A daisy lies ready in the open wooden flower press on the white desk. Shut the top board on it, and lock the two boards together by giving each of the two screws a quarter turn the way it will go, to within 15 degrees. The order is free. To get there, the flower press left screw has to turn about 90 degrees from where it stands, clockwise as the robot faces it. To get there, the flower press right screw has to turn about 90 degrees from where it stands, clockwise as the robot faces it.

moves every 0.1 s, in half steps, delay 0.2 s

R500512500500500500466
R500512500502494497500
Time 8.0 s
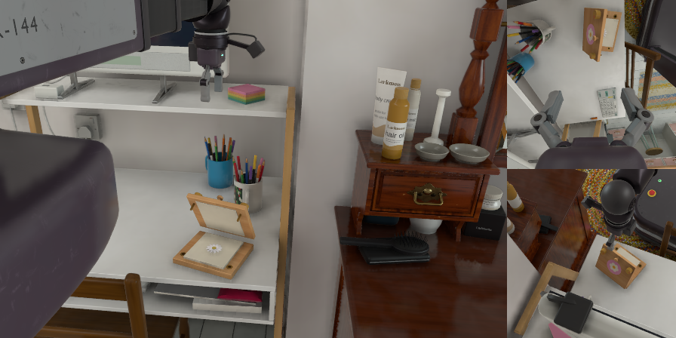C525 R478559466500600500476500403070e471512442

R501512498505482489500
R502510497511466479500
R505504496516452470500
R506500494520446465500
R505494496520442461500
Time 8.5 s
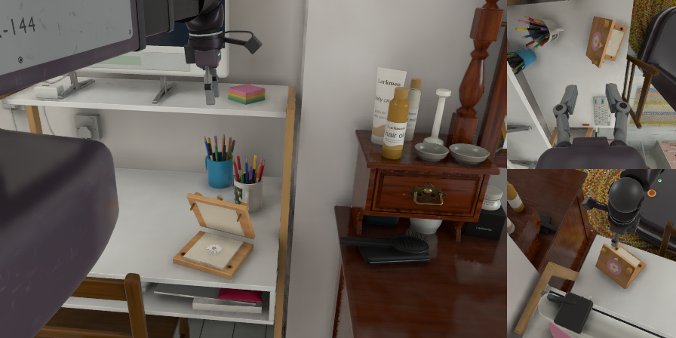C525 R478559466514599509501509400036e466512437

R505488496520442461500
R505484496521444463500
R503482495520446465500
R503480495517448466500
R503480495516450467500
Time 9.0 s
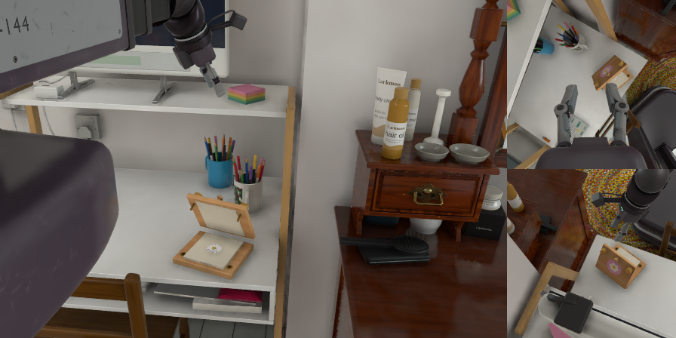C525 R479552464534585540556516419036e458512420

R503478495516452470500
R503480495515456472500
R502482497514460474500
R502490497511468479500
R502496497508480486500
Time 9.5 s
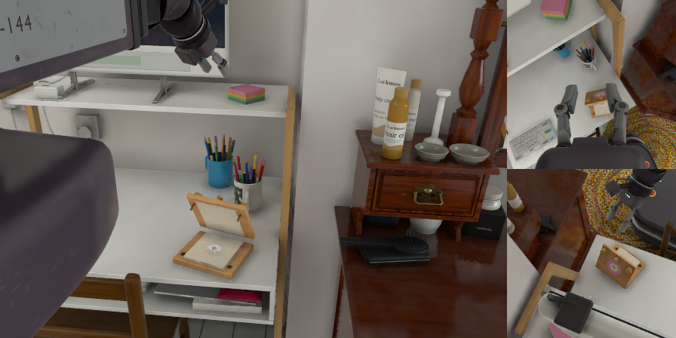C525 R480544463533569564586506449036e458512409

R501504498505488492500
hold
hold
hold
hold
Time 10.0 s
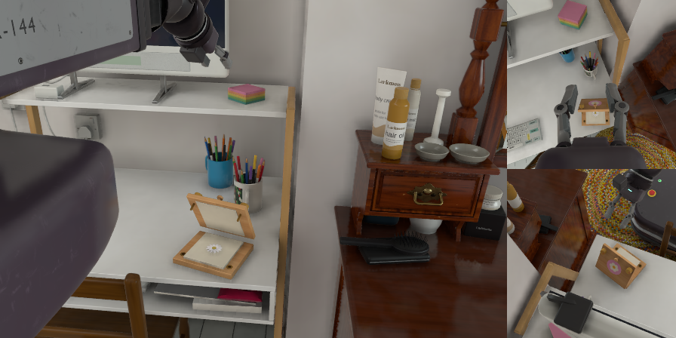C525 R480542463529563572593499463036e460512403

hold
R500516500
R500524500e500512500
R500534500e500522500
R500544500e500532500
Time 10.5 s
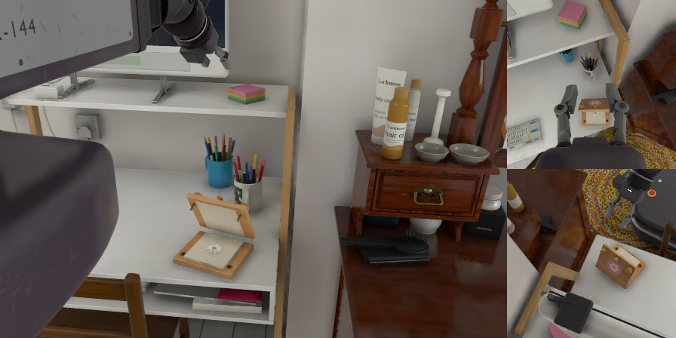C525 R480542463529563572593500462036e460513403

R500552500e500538500
R500558500e502542501
R500564500e502544504
R503570499e502544504
R503568499e502544504
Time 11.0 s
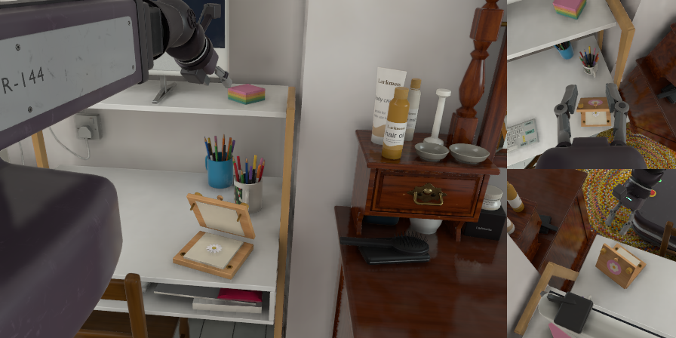C525 R480554463529564571593500462036e460524404

R500562500e500544500
R498564499e500542500
R500564500e500544500
R500562500e502542501
R500562500e500542500
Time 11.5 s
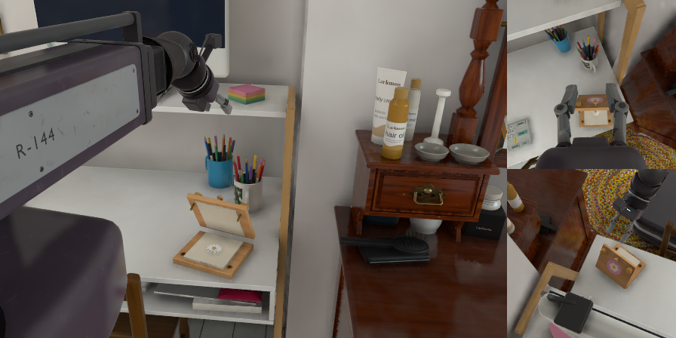C525 R480567463529565571593500462036e460537404

R500564500e500544500
R500564500e502544501
R501564498e500544500
R501562498e500544500
R502562501e502544501
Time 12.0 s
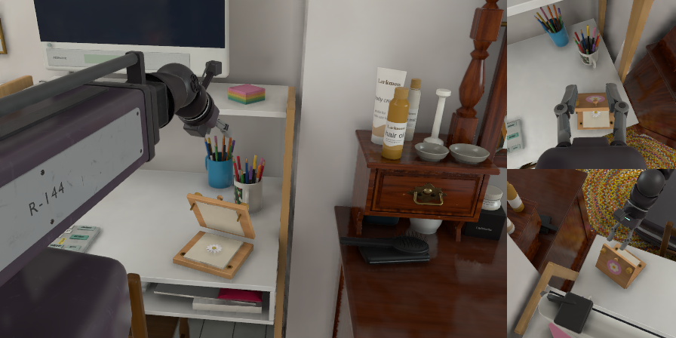C525 R480578463529565571593500462036e460547404

R502562501e502544501
R500564500e500544500
R500562500e500544500
R500562500e500544500
R500564500e500544500
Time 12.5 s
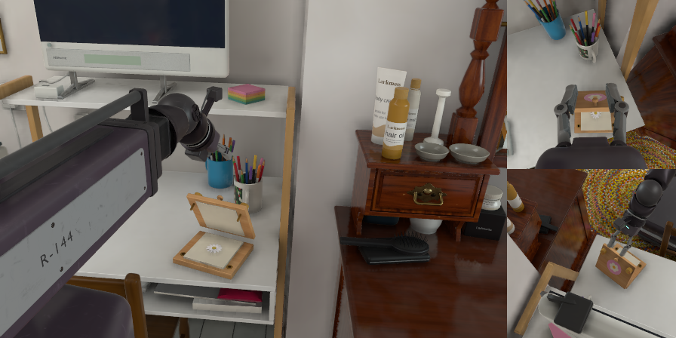C525 R480590463529564571593500462036e460559404

R501564498e500544500
R500564500e500544500
R500562500e500544500
R500558500e498544499
R501552498e499544494
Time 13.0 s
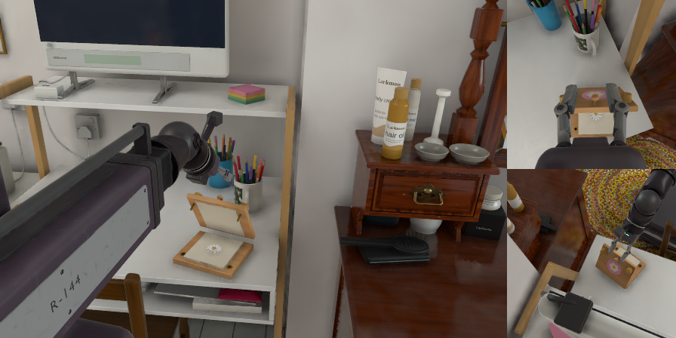C525 R480603463529564571593500462036e460572404

R500542500e499534497
R500530500e500518500
hold
hold
hold
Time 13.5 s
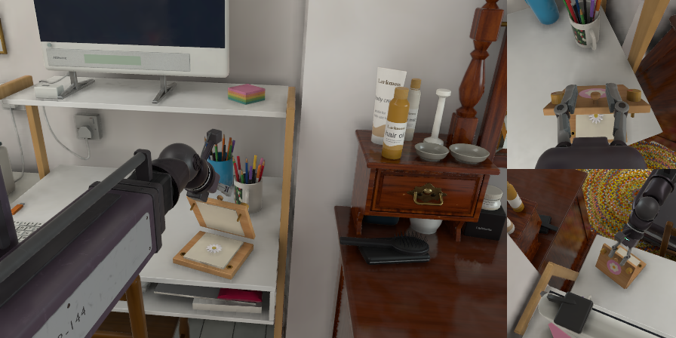C525 R480611463529563572593500462036e460582403

hold
R503518499496500502500
R506524499493500503500
R506524499491500504500
R505524496491500504500
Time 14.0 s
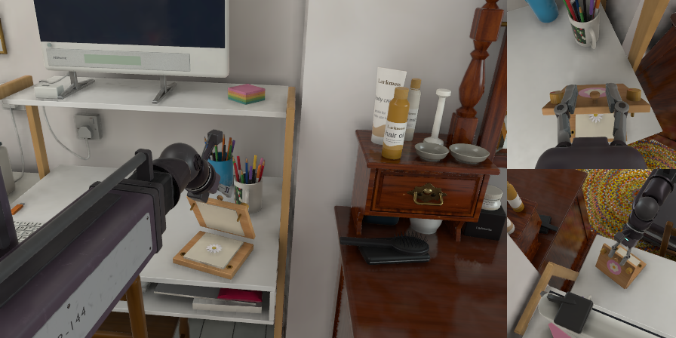C525 R480612463529565571593500462036e460582404

R499524487491500504500
R492526479491500504500
R488528474490500505500
R489532472487500506500
R489534472481500507500
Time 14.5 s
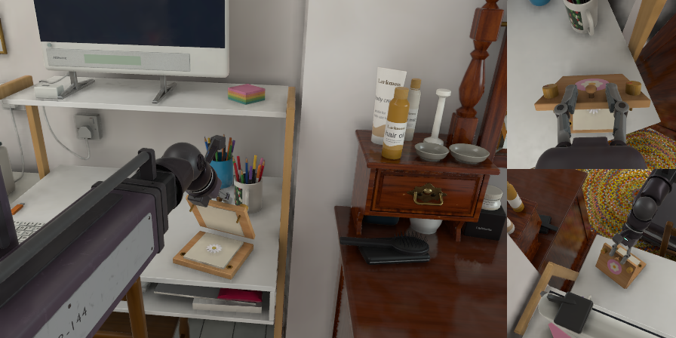C525 R480615460526572565593500462036e461581404

R490536475479500508500
R490540478475500510500
R491542480472500511500
R494536487476500508500
R496530491481500507500
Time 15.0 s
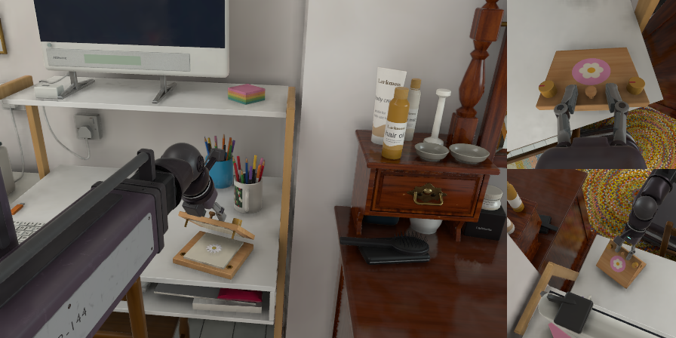C525 R477621452520585549593500462036e461581404

R499522494488500504500
R500516500
hold
hold
R500514500
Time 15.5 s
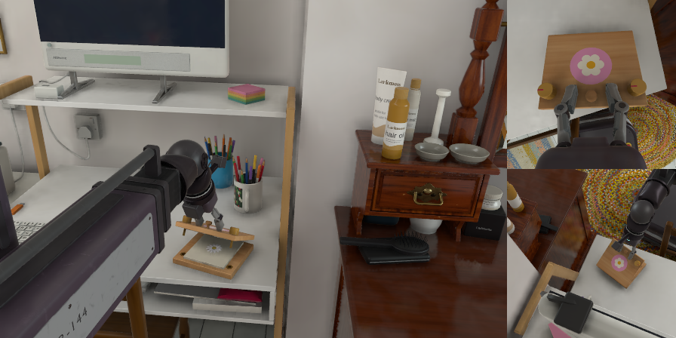C525 R476624451516591539593500462036e462581408

R500522500e499512497
R500538500e501528498
R502556501e502538501
R502564501e502544501
R502562501e502544501
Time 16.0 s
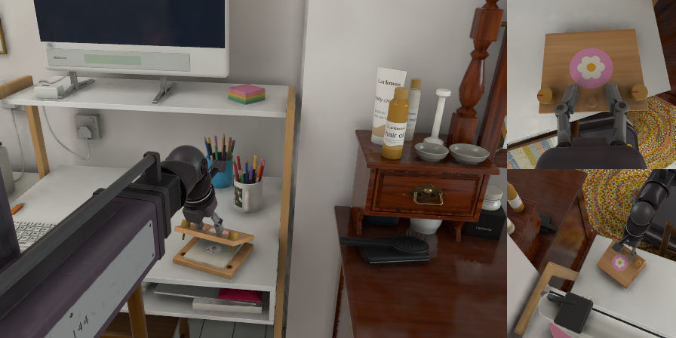C525 R476628451516591539593500462036e462584408

R502552501e499542497
R502536501e499526497
hold
R502514501
hold
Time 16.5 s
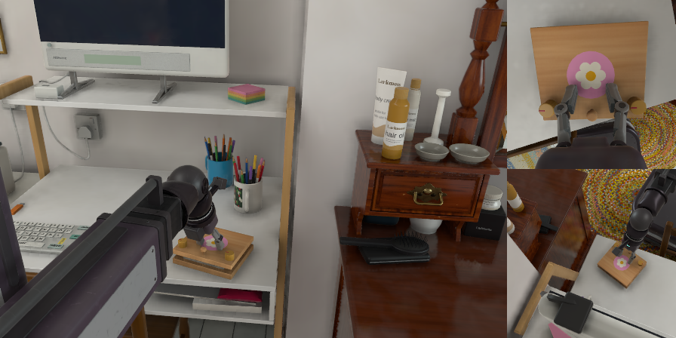C525 R477637451516591539593500462036e462594407

hold
hold
hold
R500508500
R500496500e500484500
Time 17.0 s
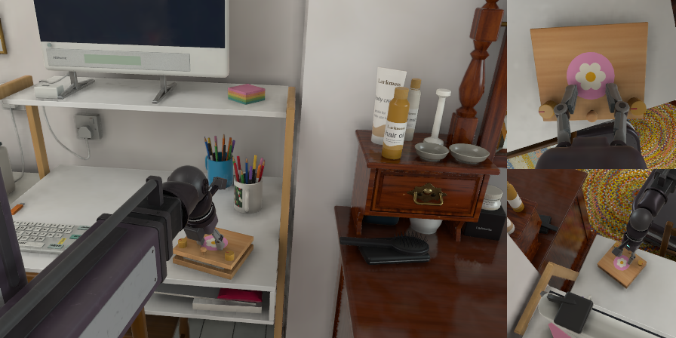C525 R477637451516591539593500462036e462594407

R500486500e500474500
R500486500e500474500
R500496500e500484500
hold
hold
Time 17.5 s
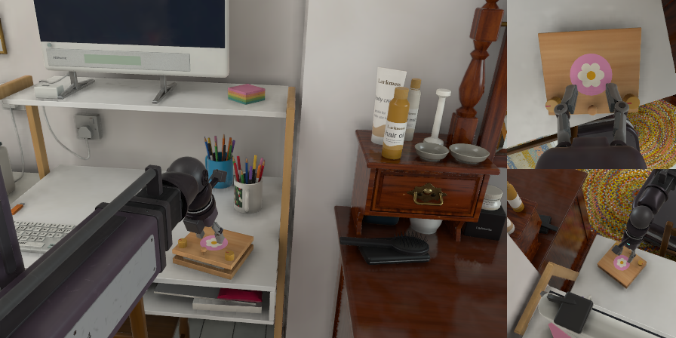C525 R477632451516591539593500462036e462590408

R493508503508500498506
R485502505514500497500
R476502508512500496500
R468508513
R462518512494500501500
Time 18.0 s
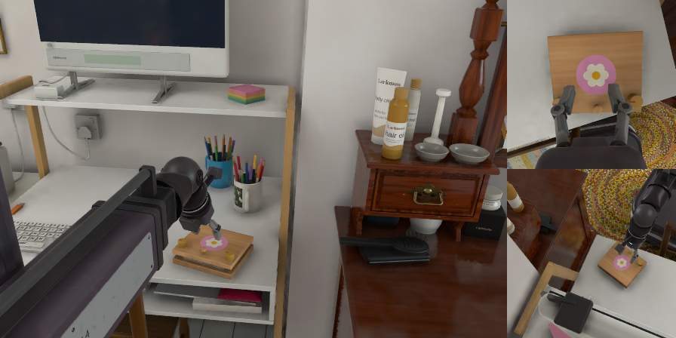C525 R473630452518588545593500462042e459589406

R461526509484500507500
R464532505474500512500
R468536501465500514500
R479534496462500516500
R488528493461500518490
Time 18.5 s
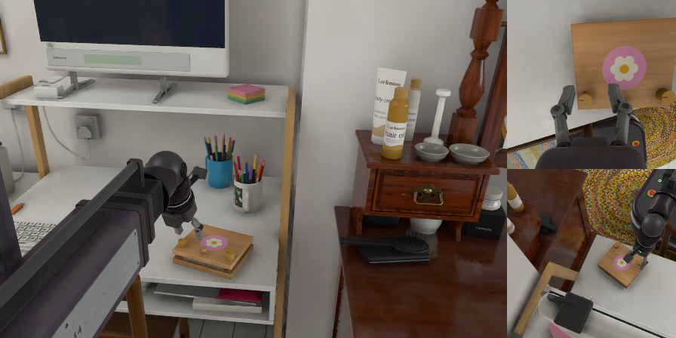C525 R464633454513594532592500462042e454589412

R494520491464500515500
R497516493469500511500
R499514497481500507500
R500512500
hold
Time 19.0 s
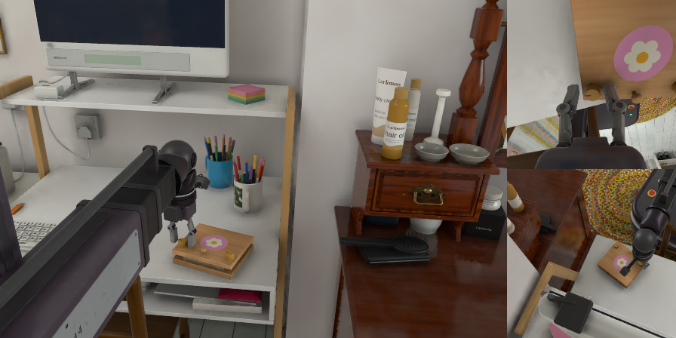C525 R461636452500600501592500462032e456589426

hold
hold
hold
R500512500500500500468
hold
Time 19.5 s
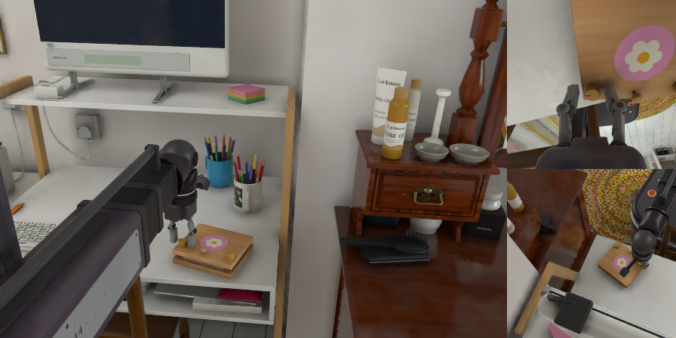C525 R461636452500600499592500462032e457589428

hold
hold
hold
hold
R500512500500514500500
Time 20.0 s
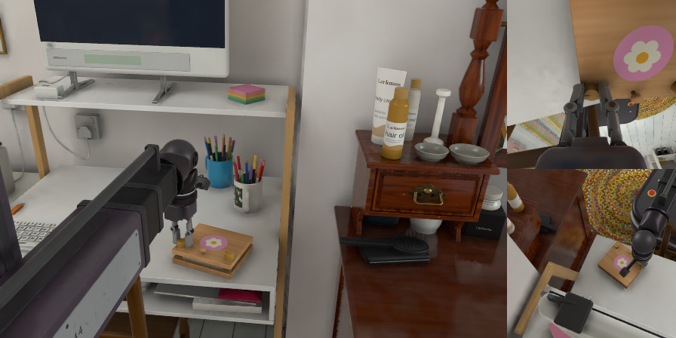C525 R461636452500600499592500462018e457589428

R500512500500538500500
R500512500500564500500
R500512500500582500500
R500512500502592501500
R500512500502594501500
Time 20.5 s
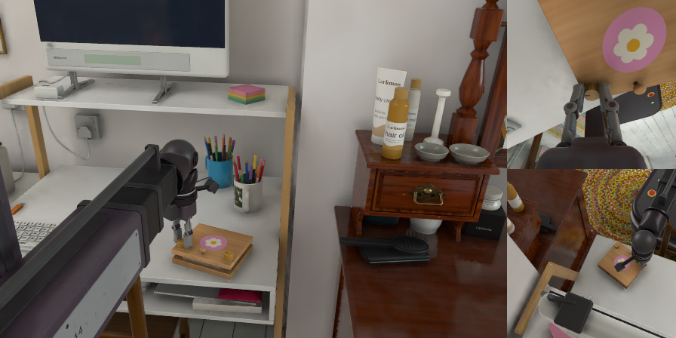C525 R461636452500600499574500432018e457589428

R499512502502594501500
R499512502502596501500
R500512500502592501500
R500512500502576501500
R500512500502558501500
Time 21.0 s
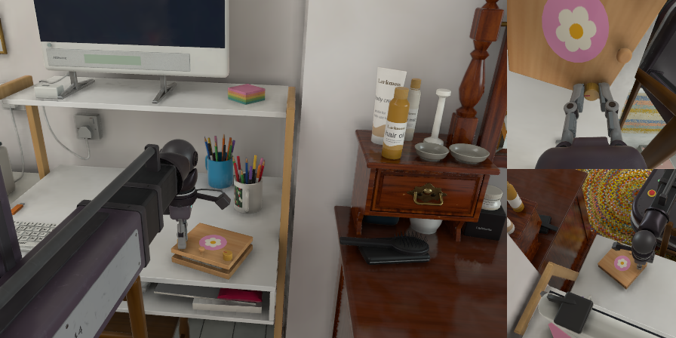C525 R461636452500600499494499400018e457589428

R500512500502532501500
hold
hold
hold
R500512500502500501528
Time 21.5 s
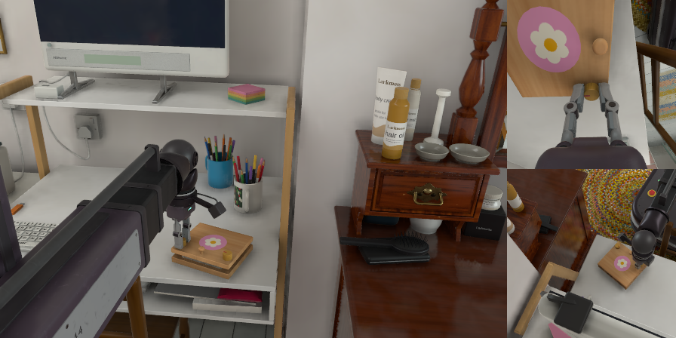C525 R461636452500600499460499408018e457589428

hold
hold
hold
hold
hold
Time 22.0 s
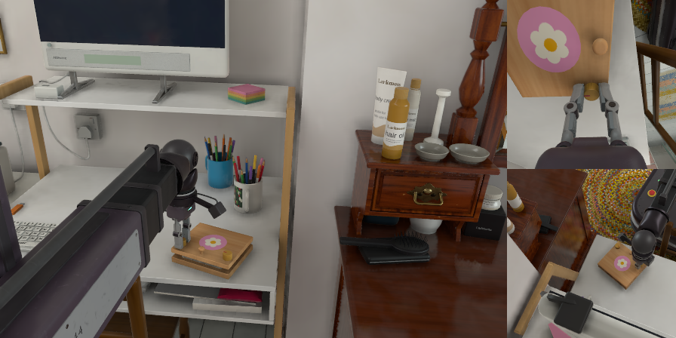C525 R461636452500600500460499408018e457589428

hold
hold
hold
hold
R500512500500500500508
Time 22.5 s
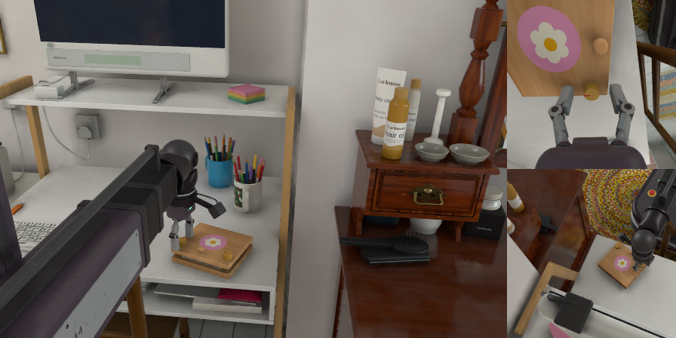C525 R461636452499600500460500408046e457589428

R503512499497500493500
R506510499493500484500
R510510495492500479500
R517508492491500480500
R525508487493500484500
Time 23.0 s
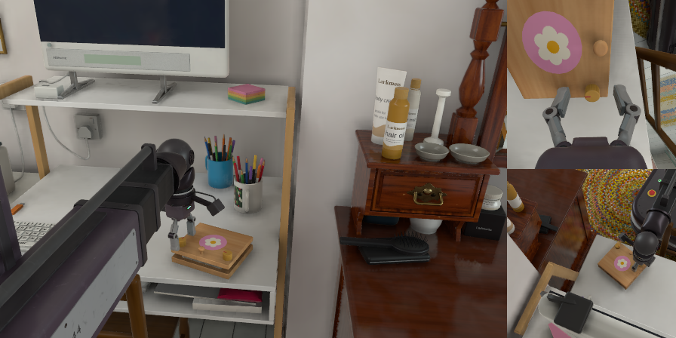C525 R463636452509600496460500408054e454589429

R533508485495500485500
R542508482494498487500
R546508479495496490500
R547508478497480493500
R549510479499456497500
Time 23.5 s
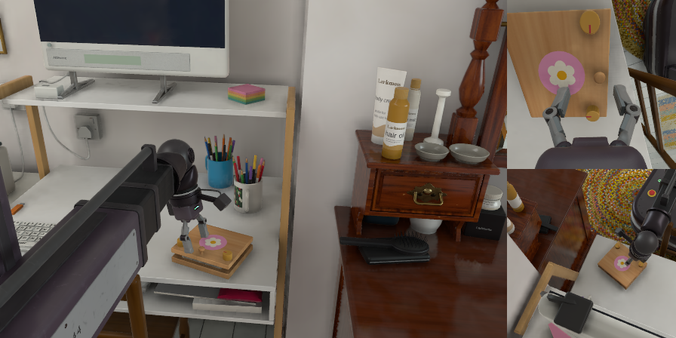C525 R471635448521597491461500408054e455589428

R544512483500438500500
R536514485500426504500
R530514486500420507500
R526514488499418509500
R521516492496416510500
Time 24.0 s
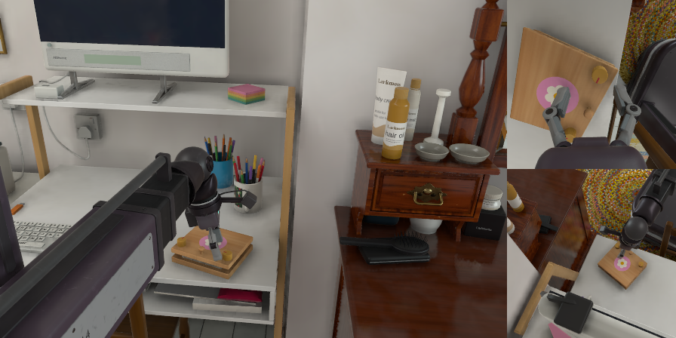C525 R482635443523597503512500401054e464589419

R515516495493416512500
R509516496487416513500
R504516498484422514478
R501516498482440514500
R499514497482462510500
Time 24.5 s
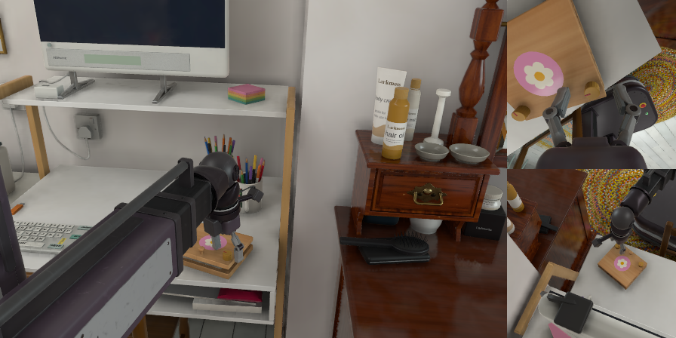C525 R487636441506600507578500438054e474589413

R498512499490482505500
hold
hold
hold
hold
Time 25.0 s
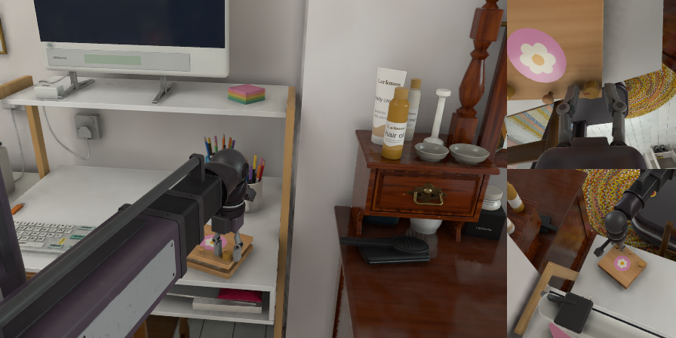C525 R487636441499600498591500459032e478589418

R503512499500500500468
hold
R500512500
hold
hold
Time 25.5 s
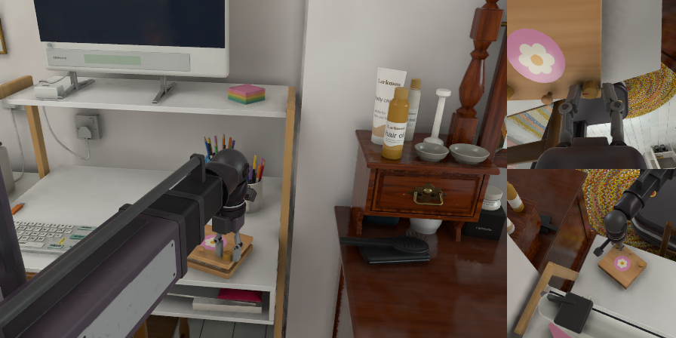C525 R487636441499600498591501459018e478589418

hold
R500512500500510500500
R500512500500534500500
R500512500500558500500
R500512500500578500500
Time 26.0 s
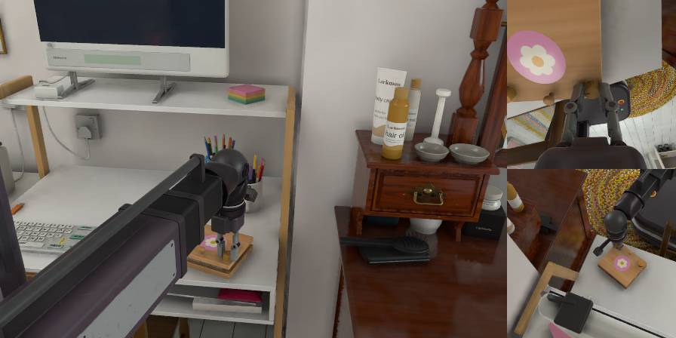C525 R487636441499600498588500453018e478589418

R500512500500590500500
R500512500500594500500
R500512500500594500500
R500512500500596500500
R500512500500594500500
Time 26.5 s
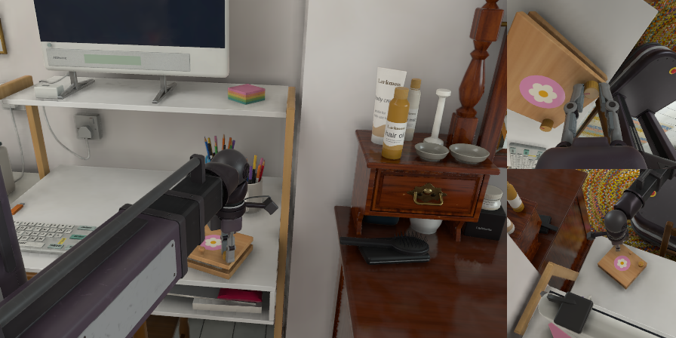C525 R487636441498600499530500405018e479589418

R500512500500580500500
R500512500502564501500
R500512500502536501500
R500512500502512501500
hold
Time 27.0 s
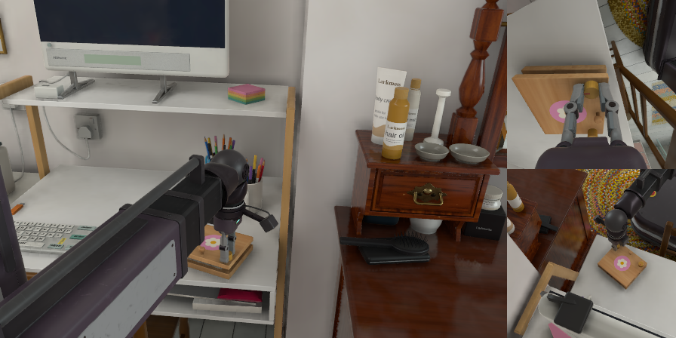C525 R487636441499600501459500409018e478589417

hold
hold
R500512500502500501520
hold
hold
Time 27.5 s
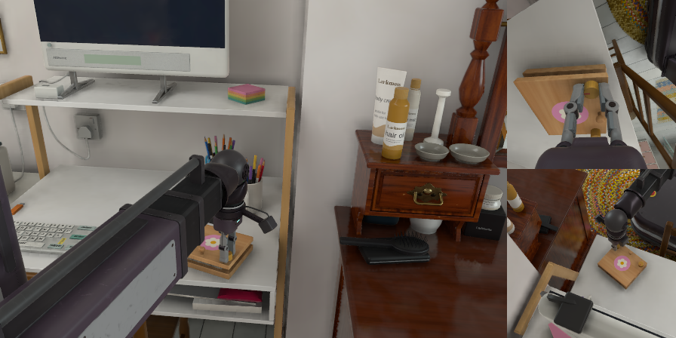C525 R487636441499600501457500410018e478589417

R500512500500500500500
R500512500499500497510
R503510499492500483500
R504506498482500465500
R503500499478500453500
